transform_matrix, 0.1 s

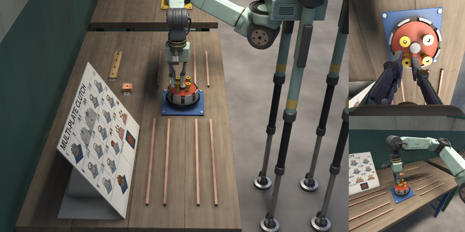R 564 260 117, 0 0 -100, -100 8 0, 16. Base. Camera 535 1713 1052, 2 -80 -60, -100 -2 -1
matrix: -0.077 -0.997 0.000 0.564 -0.997 0.077 0.001 0.260 -0.001 0.000 -1.000 0.117; gripper: 0.016
base: 0.000 0.000 0.000

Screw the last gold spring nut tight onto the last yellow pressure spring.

matrix: -0.466 -0.885 0.000 0.564 -0.885 0.466 0.001 0.260 -0.001 0.000 -1.000 0.117; gripper: 0.027
